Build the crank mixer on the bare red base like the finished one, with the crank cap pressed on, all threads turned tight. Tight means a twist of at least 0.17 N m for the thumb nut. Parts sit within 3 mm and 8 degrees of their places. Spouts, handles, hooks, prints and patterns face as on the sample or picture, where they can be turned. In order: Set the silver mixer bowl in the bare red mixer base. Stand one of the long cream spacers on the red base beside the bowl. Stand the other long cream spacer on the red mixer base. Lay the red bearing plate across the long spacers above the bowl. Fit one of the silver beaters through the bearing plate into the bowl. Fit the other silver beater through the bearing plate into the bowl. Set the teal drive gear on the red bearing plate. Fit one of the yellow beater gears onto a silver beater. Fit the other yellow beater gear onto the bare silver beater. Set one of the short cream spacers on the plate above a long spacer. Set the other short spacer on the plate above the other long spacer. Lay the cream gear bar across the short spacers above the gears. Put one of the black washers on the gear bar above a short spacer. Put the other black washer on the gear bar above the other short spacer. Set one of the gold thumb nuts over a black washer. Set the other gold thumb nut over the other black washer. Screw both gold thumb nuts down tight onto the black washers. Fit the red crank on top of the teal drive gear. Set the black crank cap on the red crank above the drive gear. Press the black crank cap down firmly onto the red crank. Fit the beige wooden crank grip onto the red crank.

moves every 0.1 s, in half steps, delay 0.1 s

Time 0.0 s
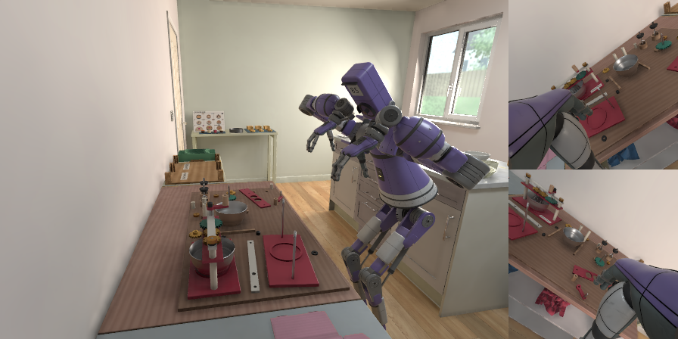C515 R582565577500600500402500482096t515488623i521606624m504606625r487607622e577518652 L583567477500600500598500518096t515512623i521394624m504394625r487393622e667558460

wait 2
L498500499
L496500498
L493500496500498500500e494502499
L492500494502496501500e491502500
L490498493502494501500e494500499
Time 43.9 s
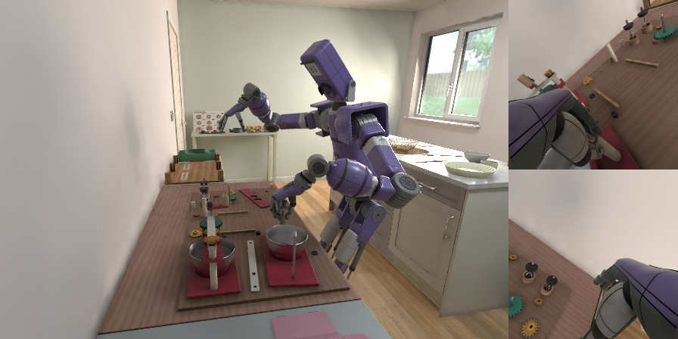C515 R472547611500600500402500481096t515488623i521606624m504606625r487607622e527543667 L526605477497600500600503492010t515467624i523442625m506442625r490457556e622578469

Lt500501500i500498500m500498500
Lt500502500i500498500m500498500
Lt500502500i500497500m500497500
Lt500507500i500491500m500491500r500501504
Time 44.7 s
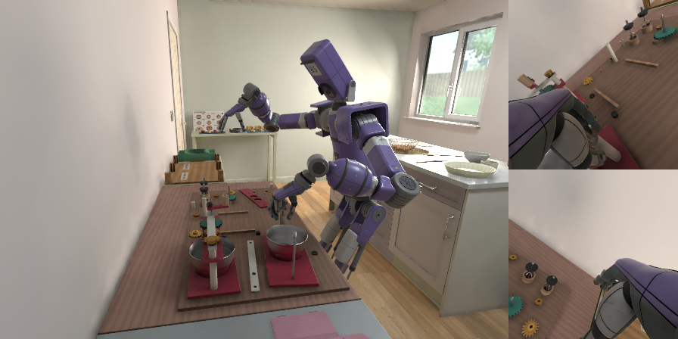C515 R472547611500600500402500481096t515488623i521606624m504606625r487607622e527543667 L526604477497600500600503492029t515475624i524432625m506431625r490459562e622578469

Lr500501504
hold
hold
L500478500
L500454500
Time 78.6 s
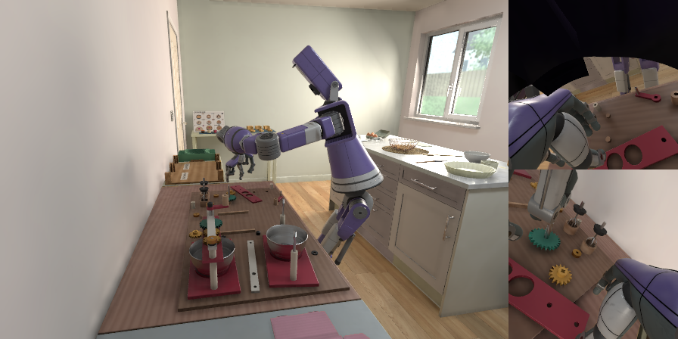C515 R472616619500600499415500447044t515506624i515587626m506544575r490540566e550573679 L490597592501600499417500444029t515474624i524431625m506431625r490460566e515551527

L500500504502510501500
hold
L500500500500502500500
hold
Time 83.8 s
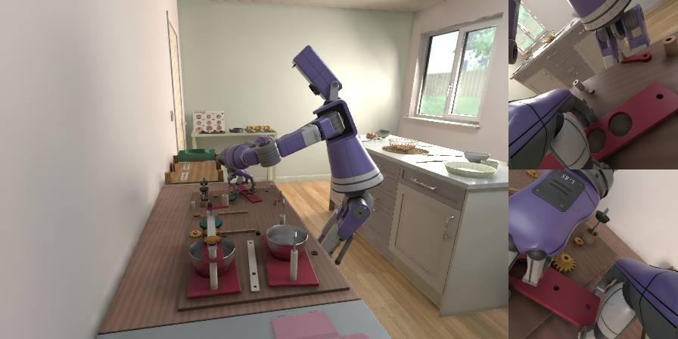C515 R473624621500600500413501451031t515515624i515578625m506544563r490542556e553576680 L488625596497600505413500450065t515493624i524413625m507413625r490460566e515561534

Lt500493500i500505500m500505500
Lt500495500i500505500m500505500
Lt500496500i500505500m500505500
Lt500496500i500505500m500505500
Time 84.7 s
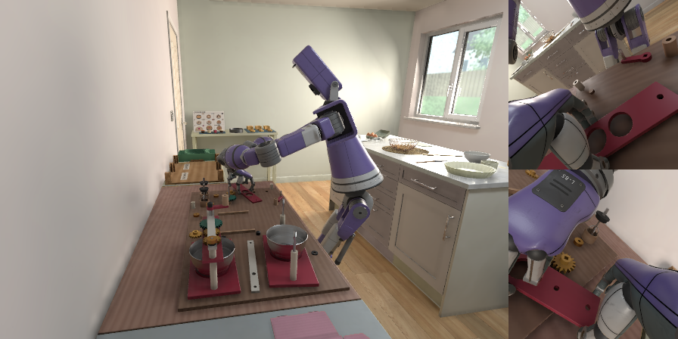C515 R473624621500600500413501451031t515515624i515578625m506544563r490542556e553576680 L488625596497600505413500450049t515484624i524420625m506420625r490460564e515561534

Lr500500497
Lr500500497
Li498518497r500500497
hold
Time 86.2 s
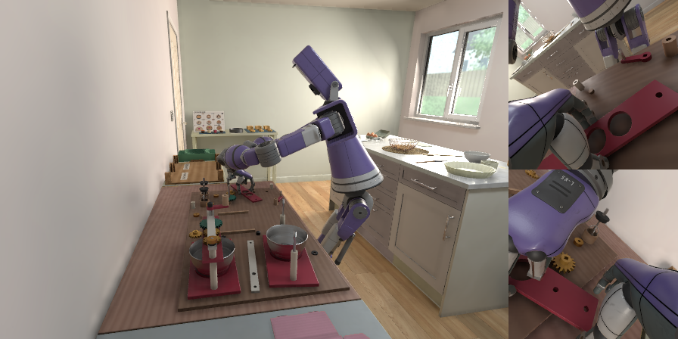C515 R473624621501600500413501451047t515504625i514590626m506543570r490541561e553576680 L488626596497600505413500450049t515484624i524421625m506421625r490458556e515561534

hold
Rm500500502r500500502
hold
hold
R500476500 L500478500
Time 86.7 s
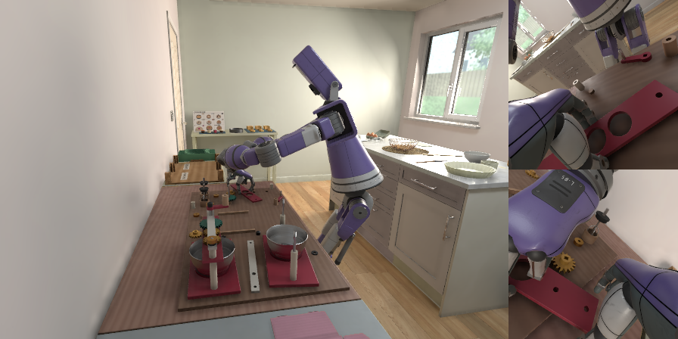C515 R473624621501600500413501451049t515503624i514590625m506543574r490540566e553576680 L488626596497600505413500450049t515484624i524421625m506421625r490458556e515561534

R501450503 L500456500
R506430519499506502500 L498438499502494501500
R515428538500514500500 L496436498500488500500
R521434562500520500500e516474553 L493446496501476498500
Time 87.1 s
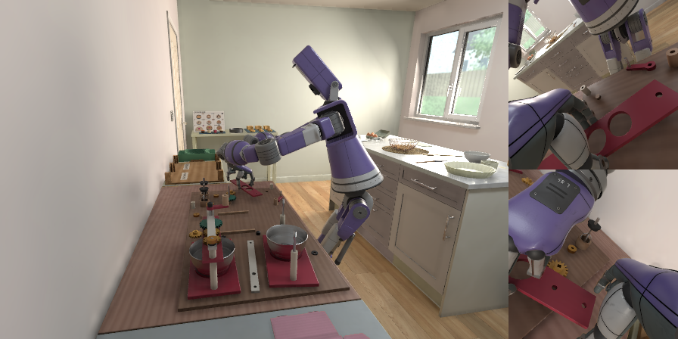C515 R474614624500600500412500453049t515503624i514590625m506543574r490540566e552574682 L488617595496600506414500448049t515484624i524421625m506421625r490458556e515558532

R523436576500524500500 L489460495501466498500
R527440585500528500500 L487470494501462498500
R528440583501528498500 L487470494501462498500
R528440583501528498500 L487470494501462498500e510482467
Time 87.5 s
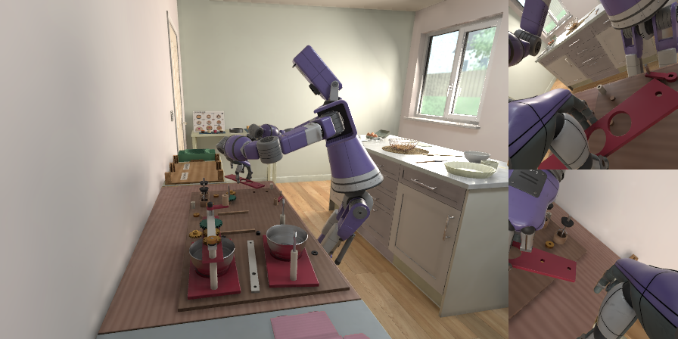C515 R480599641500600500404500472049t515503624i514590625m506543574r490540566e559568696 L485608594496600505431501428049t515484624i524421625m506421625r490458556e517555524

R528440583500528500500 L488470492501460498500
R528442583500526500500 L487470494501460498500
R528440583501526498500 L487470494500462500500
R528440583499528497500 L487470494498462499500
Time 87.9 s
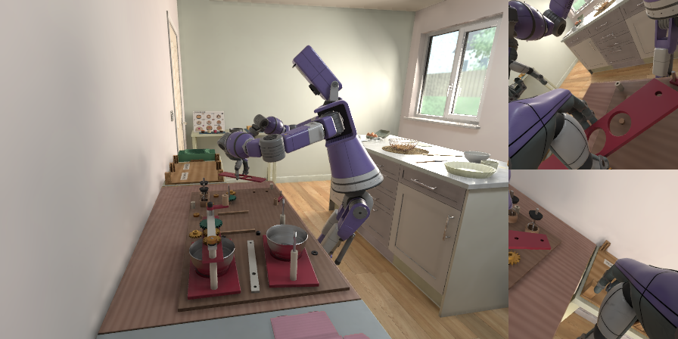C515 R486587658500600500400500491049t515503624i514590625m506543574r490540566e565563706 L482602593496600504454502411049t515484624i524421625m506421625r490458556e519551518

R528440583500528500500 L487470494501462498500
R528440583500528500500e532462538 L487470494501462498500
R528440583501528498500 L488470492501462498500
R528440583501528498500 L488470492500460500500
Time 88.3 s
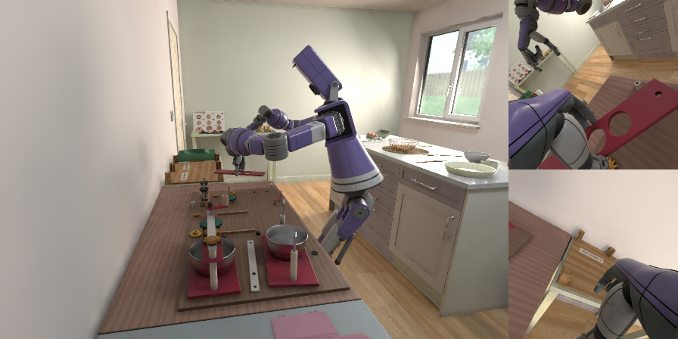C515 R491574676500600500401500512049t515503624i514590625m506543574r490540566e572556714 L480596591496600503480502402049t515484624i524421625m506421625r490458556e522549512

R527446576500524500500 L487470494500460500500
R521456562500520500500 L487470494501462498500e510478480
R516466548500516500500 L487468494501460498500
R508484524 L487470494501460498500
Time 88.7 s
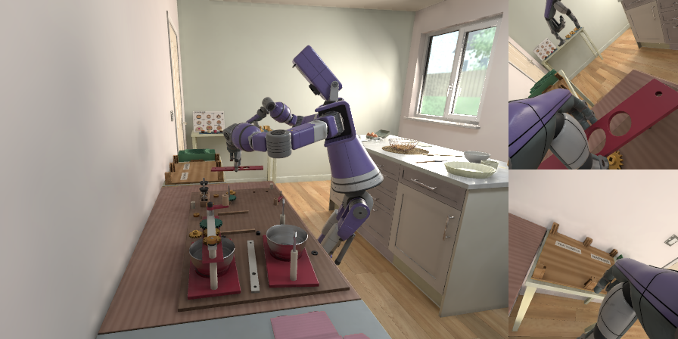C515 R496565689500600500403500526049t515503624i514590625m506543574r490540566e577551718 L477590590497600502508503400049t515484624i524421625m506421625r490458556e525545508

L486470493500460500500
R500500500 L487470494500462500500
L487470494501462498500
L487470494501462498500
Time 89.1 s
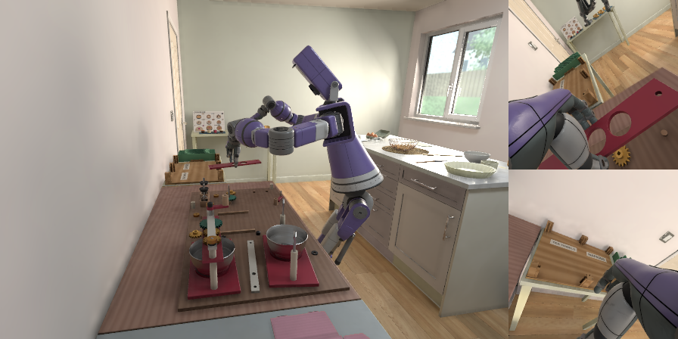C515 R496564690500600500404500527049t515503624i514590625m506543574r490540566e577551718 L475584589497600502535503406049t515484624i524421625m506421625r490458556e526542505

L487470494499460497500
L487468494498460499500
L488470492500462500500
L487470491500462500500
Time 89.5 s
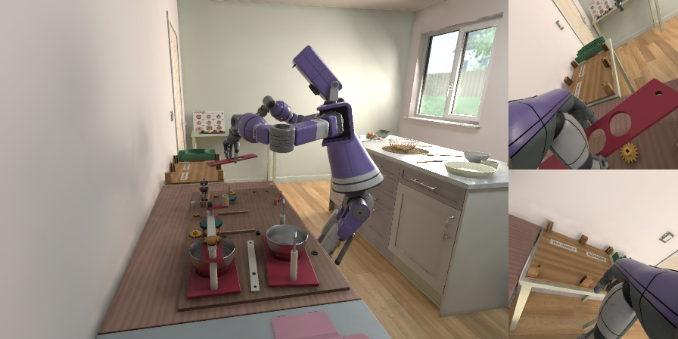C515 R496564690500600500404500527049t515503624i514590625m506543574r490540566e577551718 L472579588497600500557502418049t515484624i524421625m506421625r490458556e527540505

L488472492501460498500e496482503
L487470496501460498500e492480507
L487470494501462498500
L489470495499462497500
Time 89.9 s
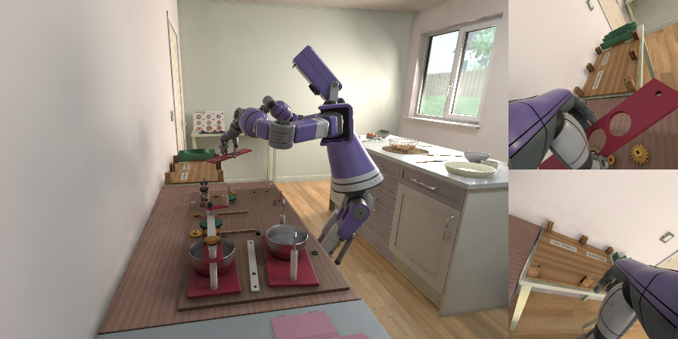C515 R496564690500600500404500527049t515503624i514590625m506543574r490540566e577551718 L470573586498600501577502437049t515484624i524421625m506421625r490458556e526536505

L487468494498462499500
L487470494500462500500
L487472494500462500500
L491476496500470500500
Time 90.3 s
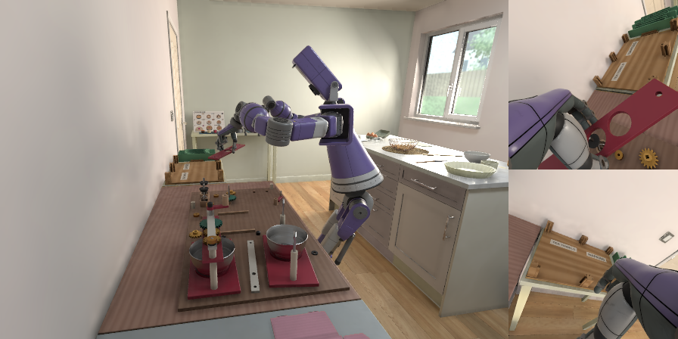C515 R496564690500600500404500527049t515503624i514590625m506543574r490540566e577551718 L467566584499600500593501463049t515484624i524421625m506421625r490458556e523534508

L493480496500478500500
L496490498498488499500
L498496499
hold
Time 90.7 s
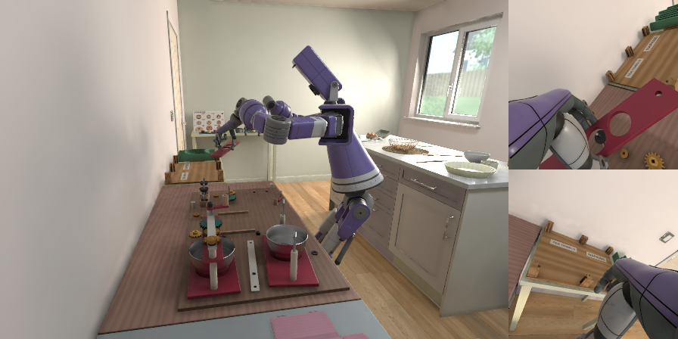C515 R496564690500600500404500527049t515503624i514590625m506543574r490540566e577551718 L466564584500600500596500473049t515484624i524421625m506421625r490458556e522533511

hold
hold
B500502504
Lt501467491m500517496r500499500 B500506511
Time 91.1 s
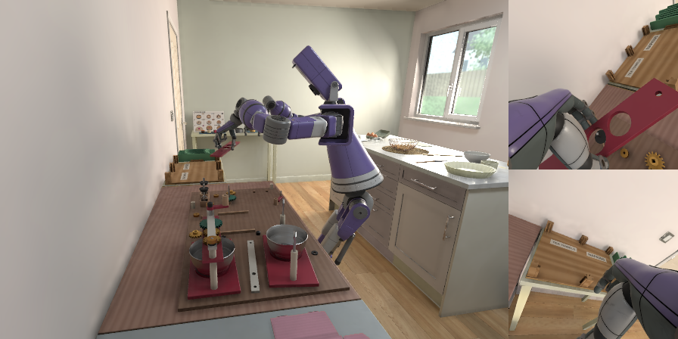C515 R496564690500600500404500527049t515503624i514590625m506543574r490540566e577551718 L466564583500600500596500473049t515484624i524421625m506421625r490458556e522533510

B500511520
B500515528
B501519536
B501523543
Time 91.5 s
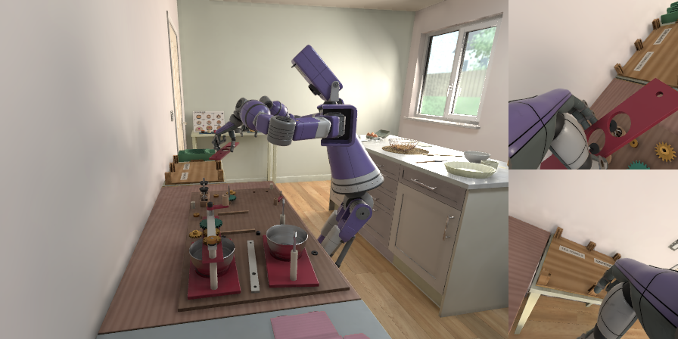C515 R488564675500600500402500519049t515503624i514590625m506543574r490540566e567551710 L466564567500600500598500480049t513484624i524421625m506420626r490457556e527533498

B500527550
B499530557
Lt504467491 B499532562
L503498499 B500535568
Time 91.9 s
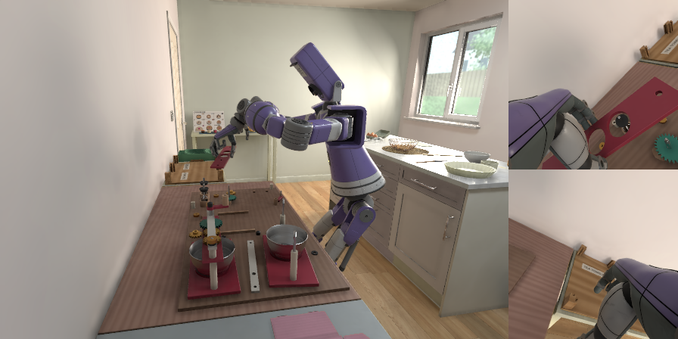C515 R475564644500600500400500504049t515503624i514590625m506543574r490540566e547551691 L470564534500600500600500496049t513484624i524421625m506420626r490457556e541533476

B500538571
B499540575
B499539574
B499540576
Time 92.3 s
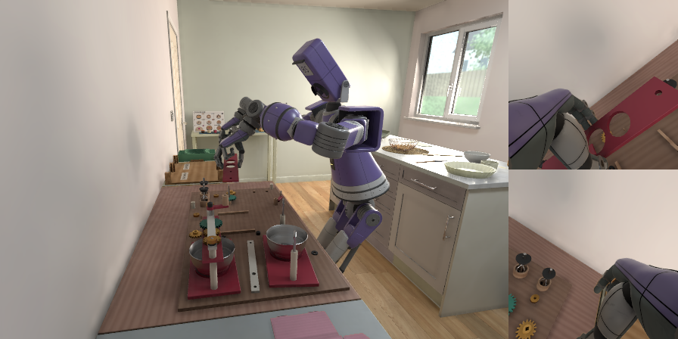C515 R465564600500600500401500483049t515503624i514590625m506543574r490540566e526551661 L483564491500600500599500516049t513484624i524421625m506420626r490457556e565533449

B499540577
Lt505467491 B499540576
B499539575
B499538571
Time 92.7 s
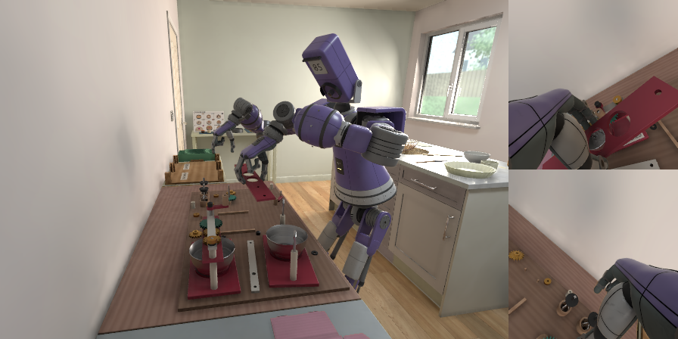C515 R465564559500600500406500465049t515503624i514590625m506543574r490540566e515551634 L503564456500600500594500535049t514484624i524421625m506420626r490457556e588533432

B499536568
B500534564
B500530558
B500527552
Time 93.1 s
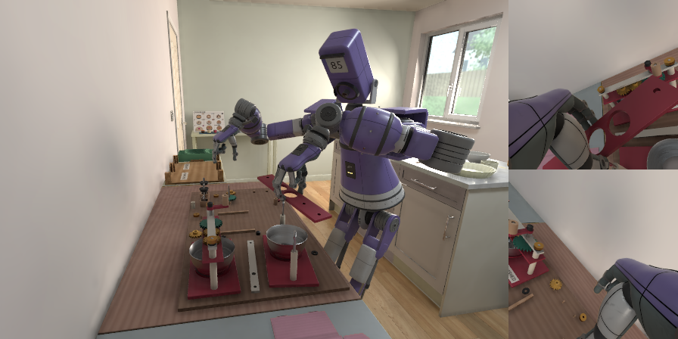C515 R473564514500600500416500446049t515503624i514590625m506543574r490540566e506551594 L533564421500600500584500554049t515484624i524421625m506421626r490457556e625533414

B500523544
B500520537
B500516530
B500511522
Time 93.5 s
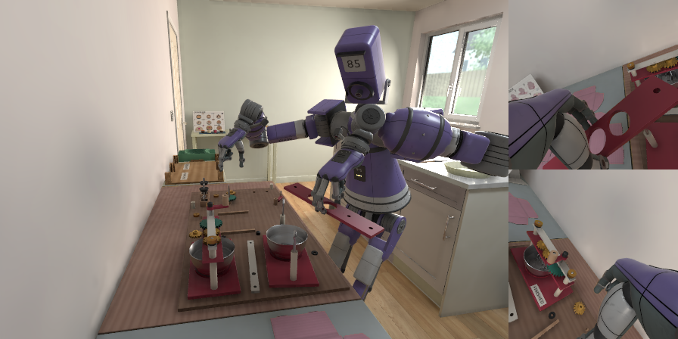C515 R481564493500600500422500438049t515503624i514590625m506543574r490540566e505551578 L550564407500600500578500562049t515484624i524421625m506421626r490457556e640533410

B501507514
hold
hold
hold
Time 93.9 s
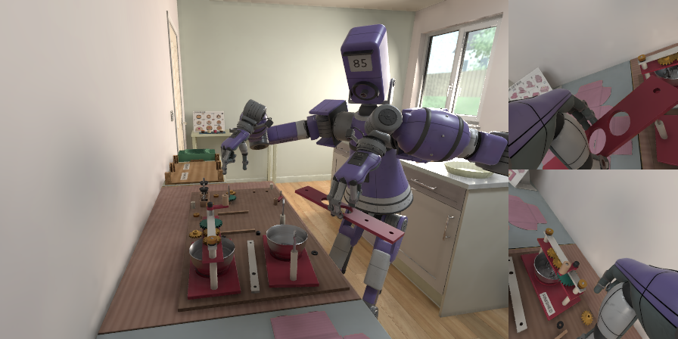C515 R484564487500600500424500435049t515503624i514590625m506543574r490540566e505551570 L555564403500600500576500565049t515484624i524421625m506421626r490457556e647533408

hold
hold
hold
hold
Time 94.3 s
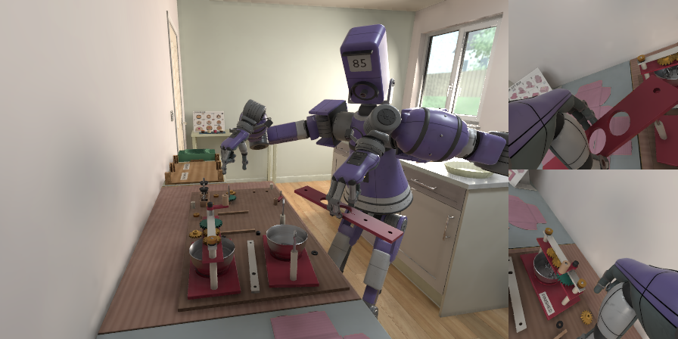C515 R484564487500600500424500435049t515503624i514590625m506543574r490540566e505551570 L555564403500600500576500565049t515484624i524421625m506421626r490457556e647533408

hold
L488504521500508500500
L474510543500518500500
L460516567498528499500
L452518579498534499500
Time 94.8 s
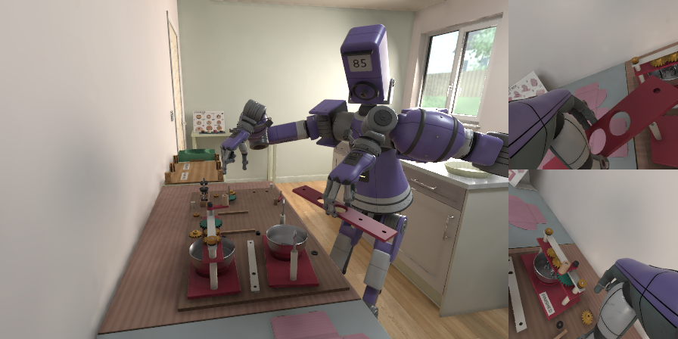C515 R484564487500600500424500435049t515503624i514590625m506543574r490540566e505551570 L552565408500600499581500558049t515484624i524421625m506421626r490457556e643534408

L448522588498538499500
L449520586498536499500e446506505
L449520586498536499500e440504508
L446520587498538499500e437506511
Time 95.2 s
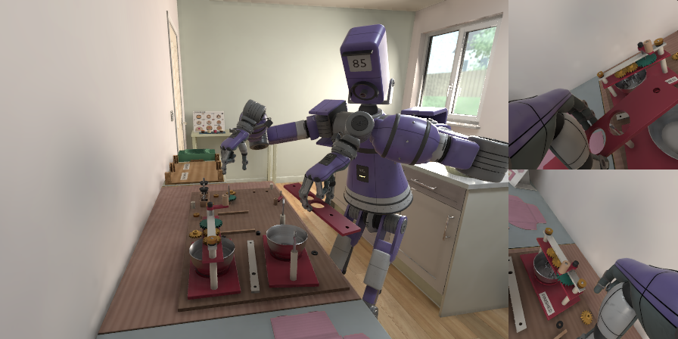C515 R484564487500600500424500435049t515503624i514590625m506543574r490540566e505551570 L542569423501600498592500539049t515484624i524421625m506421626r490457556e635535409

L449522586501536498500e437512514
L450526583501536498500e438512517
L461534566500528500500
L474544543500518500500
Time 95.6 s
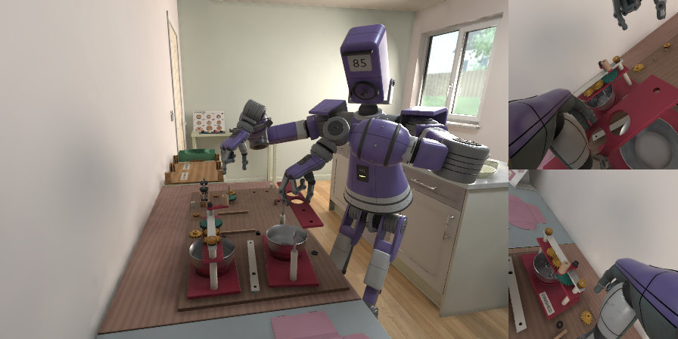C515 R484564487500600500424500435049t515503624i514590625m506543574r490540566e505551570 L532574441501600497599499513049t515484624i524421625m506421626r490457556e622537411

L489546523500510500500t502467491
L496542509
L500526500
hold
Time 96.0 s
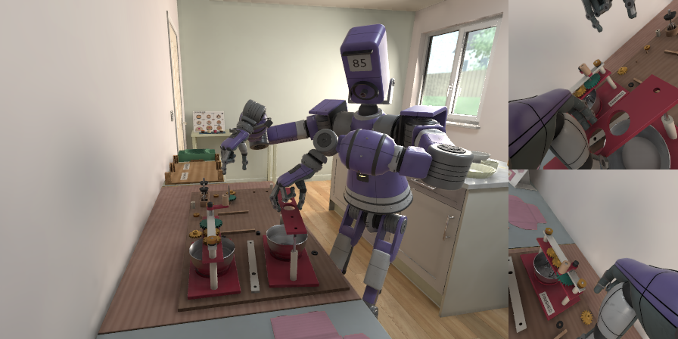C515 R484564487500600500424500435049t515503624i514590625m506543574r490540566e505551570 L528583447501600496600499504049t515484624i524421625m506421626r490457556e617542413

hold
hold
L500498500496500503500
L499496502494500504500
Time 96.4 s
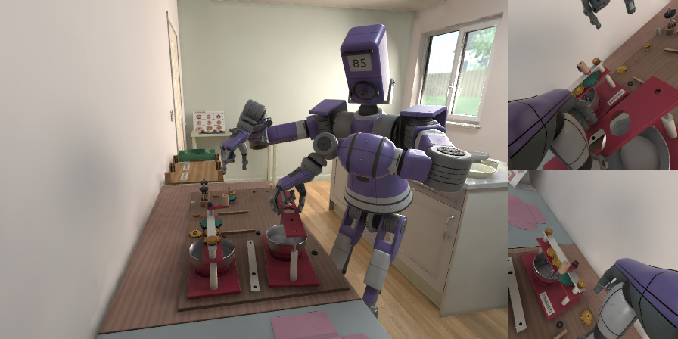C515 R484564487500600500424500435049t515503624i514590625m506543574r490540566e505551570 L528585447501600497600499504049t515484624i524421625m506421626r490457556e618543413

L501496503492500503500
L501496503
L500496500497500501500
hold
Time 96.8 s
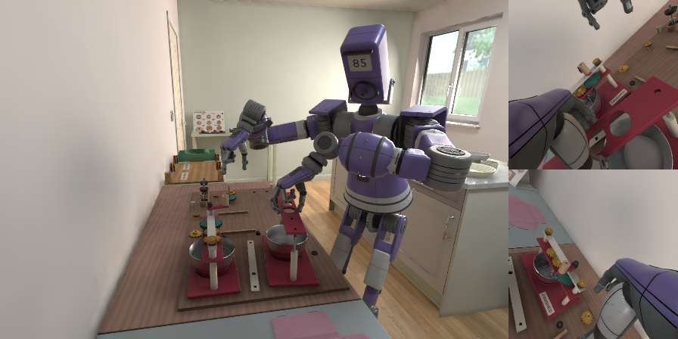C515 R484564487500600500424500435049t515503624i514590625m506543574r490540566e505551570 L528584447499600492600501504049t515484624i524421625m506421626r490457556e617543413

L500498500
hold
hold
L499500502498500499500
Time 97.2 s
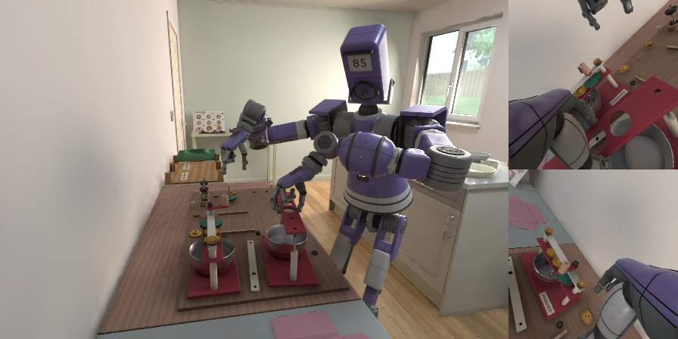C515 R484564487500600500424500435049t515503624i514590625m506543574r490540566e505551570 L528584447499600492600501504049t515484624i524421625m506421626r490457556e617543413

L501500503496500500500
L501500503496500500500
L500500500496500500500
L499500502496500500500
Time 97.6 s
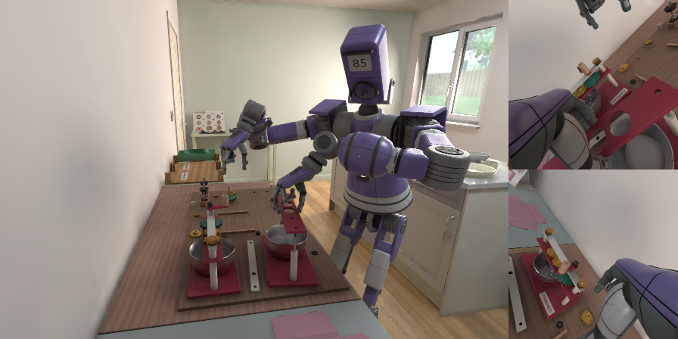C515 R484564487500600500424500435049t515503624i514590625m506543574r490540566e505551570 L528584447499599489600501504049t515484624i524421625m506421626r490457556e617542414

L499502502496500500500
L501506503
L502510501
hold
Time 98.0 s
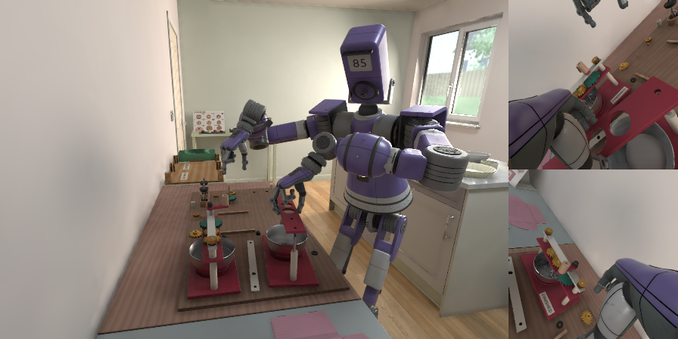C515 R484564487500600500424500435049t515503624i514590625m506543574r490540566e505551570 L528586448499599487600501504049t515484624i524421625m506421626r490457556e616543414

L500504500
L500500500
hold
L500500500
L500508500500502500500
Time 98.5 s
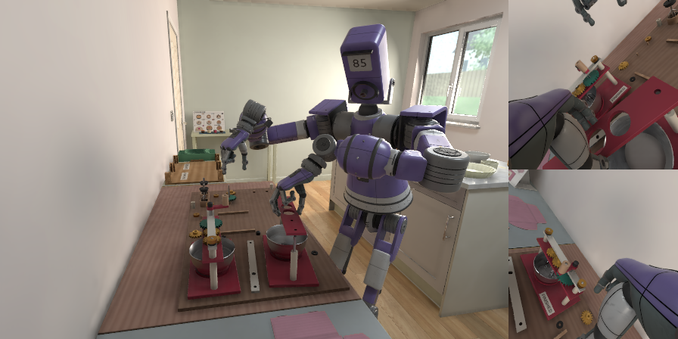C515 R484564487500600500424500435049t515503624i514590625m506543574r490540566e505551570 L528586448499599487600501504049t515484624i524421625m506421626r490457556e616543414

L500518500501502498500
L501518498
L498514499
hold
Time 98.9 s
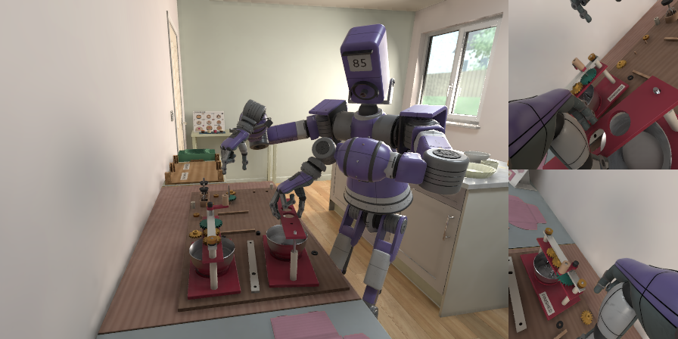C515 R484564487500600500424500435049t515503624i514590625m506543574r490540566e505551570 L528590447500599488600500503049t515484624i524421625m506421626r490457556e616545414

L500502500
Lt501467490
hold
L500502500
L500516500
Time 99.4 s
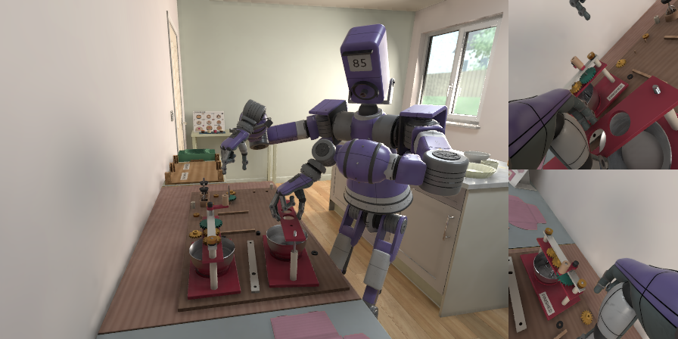C515 R484564487500600500424500435049t515503624i514590625m506543574r490540566e505551570 L528590447500599488600500503049t515484624i524421625m506421626r490457556e616545414

L500534500e502512501
L502542501e504516502
L502540501e504518502
L500530500e504516502
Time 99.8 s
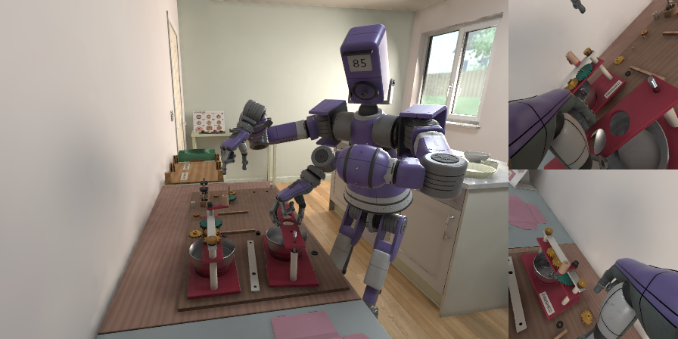C515 R484564487500600500424500435049t515503624i514590625m506543574r490540566e505551570 L528597447500599488600500503049t514484624i524421625m506421626r490457556e617549414

L500520500t504467490i499518496m500516495e502512501
L500512500t502487497i499511498m500510498e502506501
L500506500t499521509i501491503m500493504r500501502e500502500
Lt498518510i502495504m500495505r500503510
